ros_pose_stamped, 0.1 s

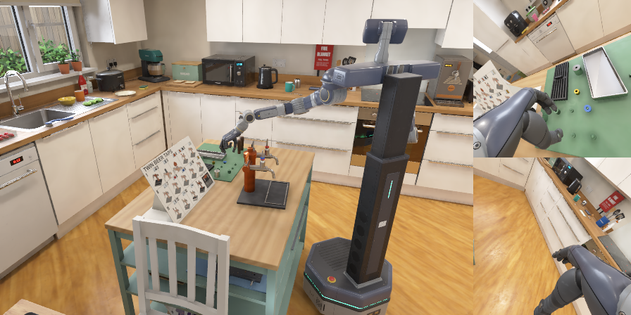R 330 -405 255, 0 0 -100, 100 0 0, 96, tips 15 -12 123, 21 106 124, 4 106 125, -13 107 122, -28 104 102. L 448 617 124, -1 0 -100, -22 -98 0, 37, tips 15 -21 124, 24 -72 125, 7 -73 125, -10 -40 66, -21 -40 59. Base. Camera -1194 1183 877, 85 -32 -42, -35 -94 0
right_pose: {position: {x: 0.3303, y: -0.4048, z: 0.2552}, orientation: {x: -0.707, y: -0.707, z: 0.000, w: 0.001}}
right_gripper: {position: 0.0960}
right_thumb: {thumb_x: 0.0150, thumb_y: -0.0120, thumb_z: 0.1231}
right_index: {index_x: 0.0211, index_y: 0.1056, index_z: 0.1242}
right_middle: {middle_x: 0.0040, middle_y: 0.1063, middle_z: 0.1253}
right_ring: {ring_x: -0.0125, ring_y: 0.1067, ring_z: 0.1216}
right_little: {little_x: -0.0281, little_y: 0.1044, little_z: 0.1022}
left_pose: {position: {x: 0.4484, y: 0.6169, z: 0.1242}, orientation: {x: 0.994, y: -0.110, z: -0.004, w: 0.001}}
left_gripper: {position: 0.0367}
left_thumb: {thumb_x: 0.0152, thumb_y: -0.0210, thumb_z: 0.1244}
left_index: {index_x: 0.0241, index_y: -0.0725, index_z: 0.1255}
left_middle: {middle_x: 0.0066, middle_y: -0.0729, middle_z: 0.1250}
left_ring: {ring_x: -0.0100, ring_y: -0.0404, ring_z: 0.0661}
left_little: {little_x: -0.0210, little_y: -0.0396, little_z: 0.0591}
base: {forward: 0.0000, left: 0.0000, turn_left: 0.000}

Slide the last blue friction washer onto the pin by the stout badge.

right_pose: {position: {x: 0.3304, y: -0.4049, z: 0.2553}, orientation: {x: -0.707, y: -0.707, z: 0.000, w: 0.001}}
left_pose: {position: {x: 0.4882, y: 0.6207, z: 0.0910}, orientation: {x: 0.988, y: -0.153, z: -0.002, w: 0.001}}
left_gripper: {position: 0.0370}
left_thumb: {thumb_x: 0.0153, thumb_y: -0.0204, thumb_z: 0.1247}
left_middle: {middle_x: 0.0066, middle_y: -0.0737, middle_z: 0.1250}
left_ring: {ring_x: -0.0100, ring_y: -0.0404, ring_z: 0.0657}
left_little: {little_x: -0.0207, little_y: -0.0396, little_z: 0.0592}
base: {forward: 0.0001, left: -0.0002, turn_left: 0.000}
